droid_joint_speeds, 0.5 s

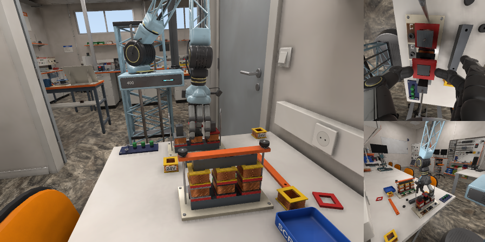R joints -59 38 -32 127 36 32 -2, 460 246 133, -10 -8 -99, 99 2 -10, 47, tips 0 -37 160, 30 95 176, 0 33 161, -30 96 176. Torso joints 535. Camera 1231 133 430, -94 7 -34, 9 99 -6

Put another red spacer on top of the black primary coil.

[0.10, 0.11, 0.13, -0.01, 0.10, -0.11, -0.08, 0.79, 0.000, 0.000, 0.000, 0.000, 0.000, 0.000, 0.000, 0.000, 0.000, 0.000, 0.000, 0.000, 0.000]
